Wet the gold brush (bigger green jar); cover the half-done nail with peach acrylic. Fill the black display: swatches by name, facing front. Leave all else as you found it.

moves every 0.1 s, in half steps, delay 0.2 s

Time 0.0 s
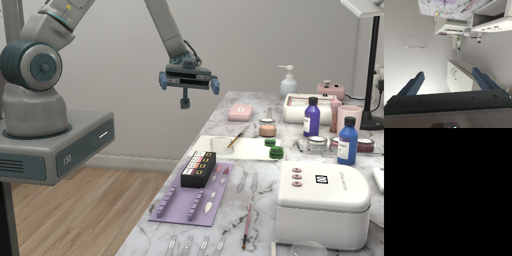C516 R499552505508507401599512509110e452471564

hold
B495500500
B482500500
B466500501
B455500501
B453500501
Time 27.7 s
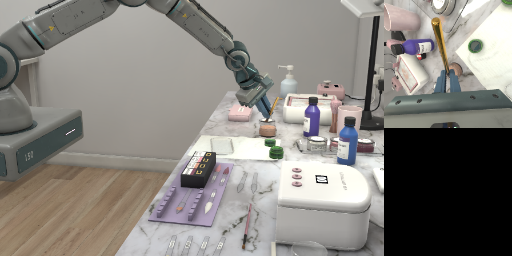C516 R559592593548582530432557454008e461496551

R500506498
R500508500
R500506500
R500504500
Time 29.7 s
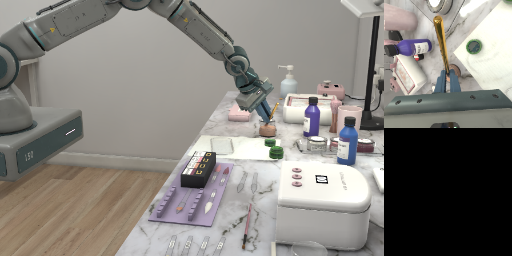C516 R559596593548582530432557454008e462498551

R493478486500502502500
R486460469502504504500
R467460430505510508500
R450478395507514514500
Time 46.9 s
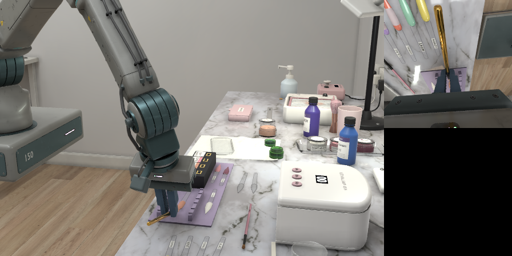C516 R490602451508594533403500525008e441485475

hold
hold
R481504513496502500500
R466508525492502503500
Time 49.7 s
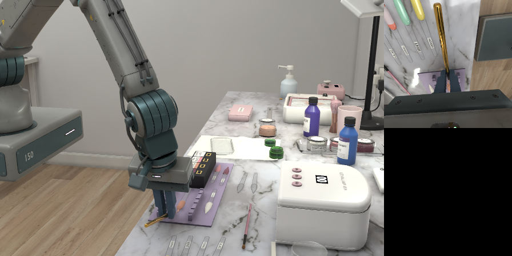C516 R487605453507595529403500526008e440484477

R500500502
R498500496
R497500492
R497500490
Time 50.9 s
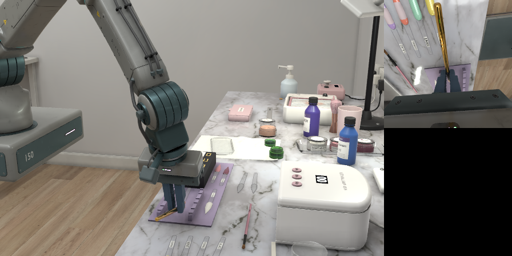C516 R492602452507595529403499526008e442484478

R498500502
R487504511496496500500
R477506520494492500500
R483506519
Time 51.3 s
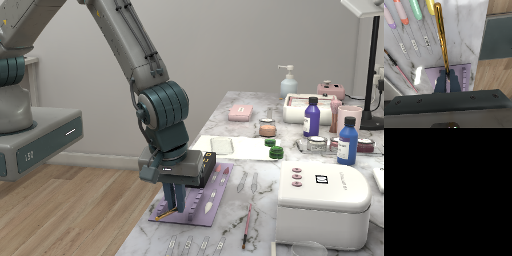C516 R491602453507596528403500525008e441483479

R495504512498498502500
R500506506
R500506504
R500504498
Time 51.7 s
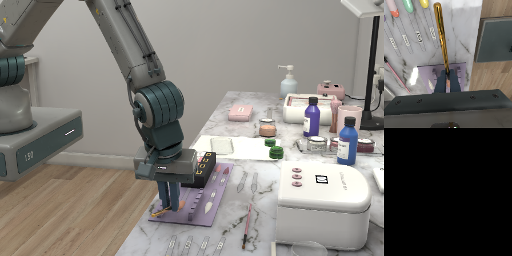C516 R489604456505596527402499522008e442482480

R500502494
R497502490
R497504490
R497504490
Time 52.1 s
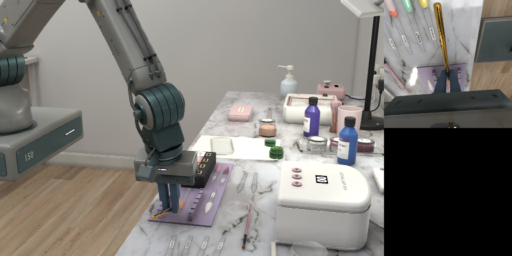C516 R488604455505596527402499522008e442482480

R497504490
R497502490
R497502490
R500500498
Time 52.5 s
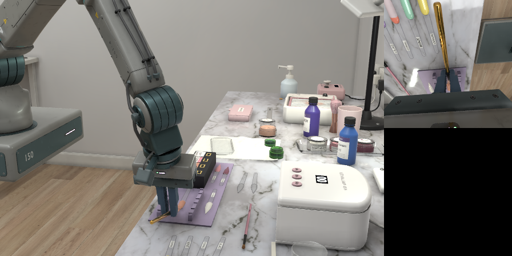C516 R488605453505596527402499522008e442483478

R502500506
R503500508
R500500506
R500500502
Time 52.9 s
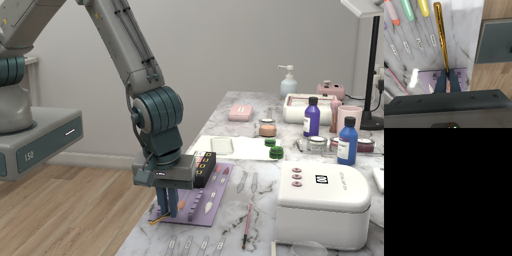C516 R488605453505596527402499522008e442483479

R500500496
R497502492
R497502492
R500500498
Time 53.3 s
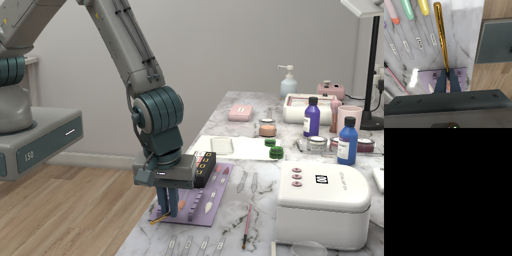C516 R488605453505596527402499522008e442484478

R500500504
R501500508
R503500508
R502500502
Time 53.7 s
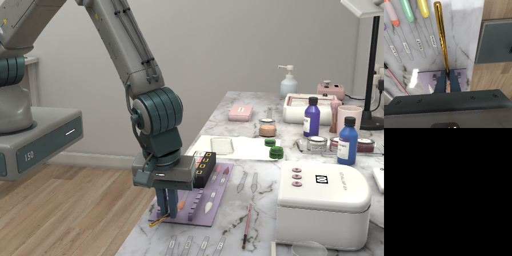C516 R488605453505596527402499522008e442483478

R500500494
R497500490
R497500492
R497494492
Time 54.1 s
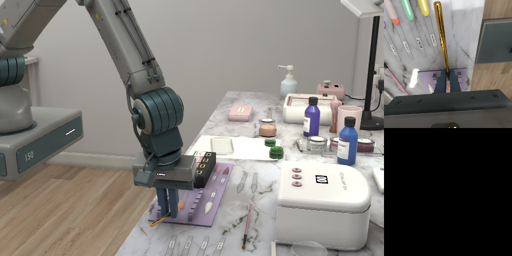C516 R488605453505596527402499522008e442484478

R502486494
R520482500
R535486505
R527492506
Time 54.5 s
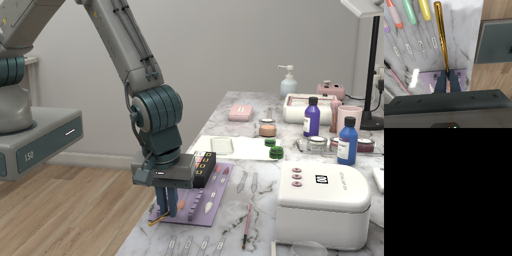C516 R489603452505596527402499522008e442483479

hold
R500498500500500498500
hold
hold
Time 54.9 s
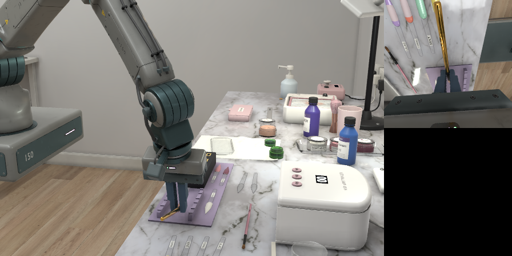C516 R493602452506596527402500522008e443484479

R489504511496496500500
R481508519494494500500
R485506519496494500500
R497504512
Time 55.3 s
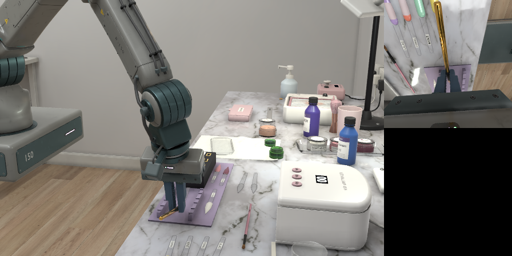C516 R491603455505597524402500520008e442482481

R500506506
R500506504
R500504498
R500502494
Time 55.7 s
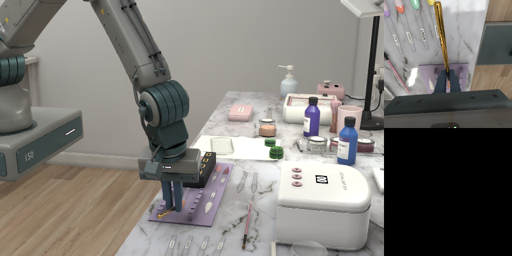C516 R490604456505597524402500518008e443482482

R499502490
R497504490
R497504490
R497504490
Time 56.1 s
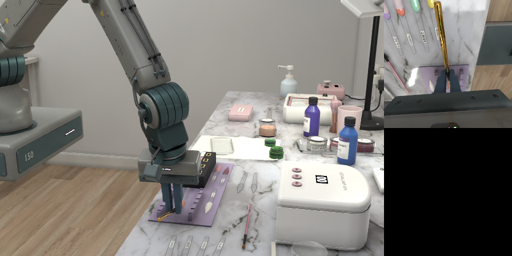C516 R490605455505597524402500518008e443483481

R499504490
R499502490
R500500496
R500500504
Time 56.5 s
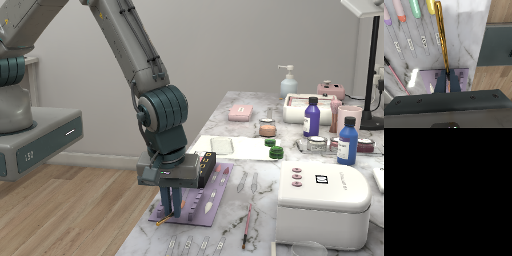C516 R490605453505597524402500518008e443484479

R501500508
R501500508
R500500502
R500502496
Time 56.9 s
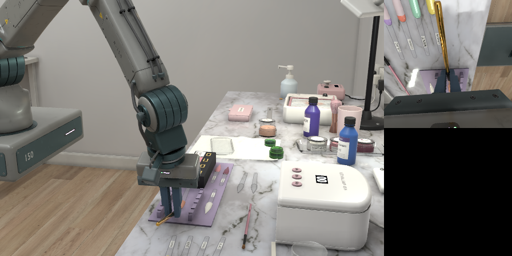C516 R490605454505597524402500518008e443483480

R499502492
R499502492
R500500498
R500500504
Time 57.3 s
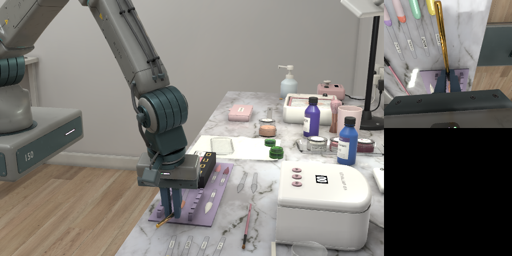C516 R490606453505597524402500518008e443484479

R500500506
R500500506
R500500502
R500500498
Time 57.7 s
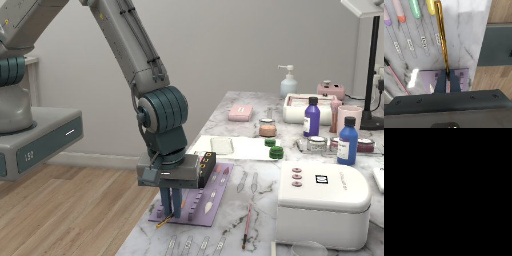C516 R490606453505597524402500518008e443484480

R499500492
R497500490
R497494492
R502486496
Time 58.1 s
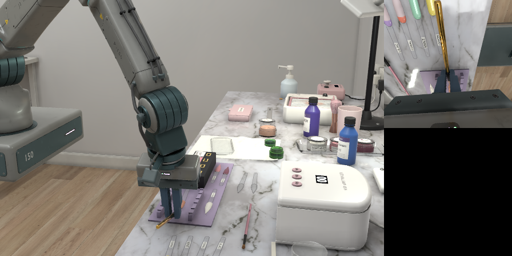C516 R490606452505597524402500518008e443484479

R519482511
R532484524
R526492520
R509498507
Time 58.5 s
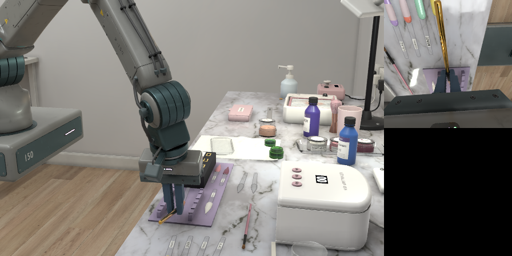C516 R493603454505597524402500518008e444483481

hold
hold
R484502505496500502500
R473506508492500503500
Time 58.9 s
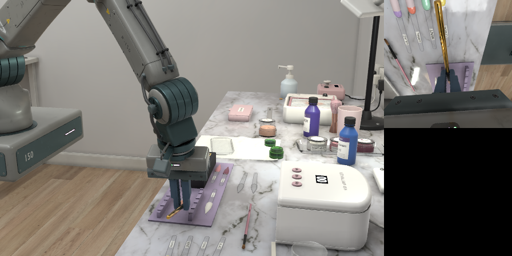C516 R494602455505597524402500518008e444483482

R478506506492498501500
R492504501
R498506500
R500506500
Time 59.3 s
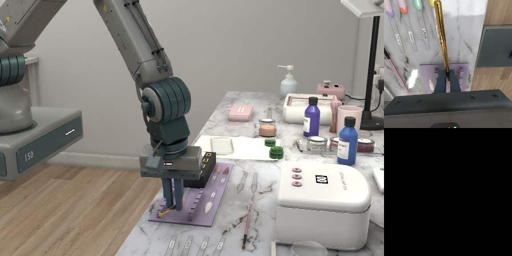C516 R490603456504598520402500517008e443481484

R500504498
R500502494
R497502490
R497504490
